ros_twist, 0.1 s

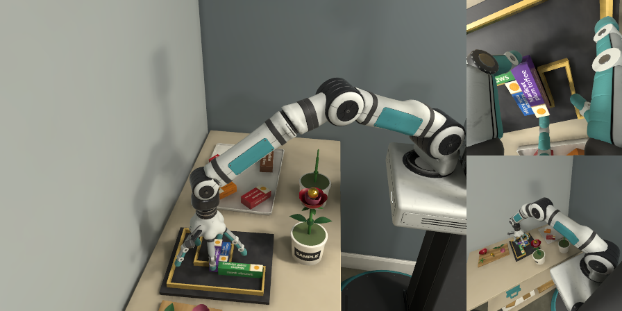R 672 309 56, 0 1 -100, 40 -92 -1, 98, tips 0 -61 147, 97 -32 141, 30 42 147, -35 48 147, -97 -31 141. Base. Camera 383 1136 1001, 20 -80 -57, -97 -22 -3

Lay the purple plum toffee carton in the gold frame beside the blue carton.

twist: {linear: {x: -0.001, y: -0.004, z: -0.025}, angular: {x: 0.00, y: 0.00, z: 0.00}}
gripper: {position: 0.083}
thumb: {thumb_x: 0.000, thumb_y: 0.000, thumb_z: 0.000}
index: {index_x: 0.000, index_y: 0.000, index_z: 0.000}
middle: {middle_x: 0.000, middle_y: 0.000, middle_z: 0.000}
ring: {ring_x: -0.017, ring_y: 0.016, ring_z: 0.007}
little: {little_x: 0.000, little_y: 0.000, little_z: 0.000}
cmd_vel: {linear: {x: 0.000, y: 0.000}, angular: {z: 0.00}}
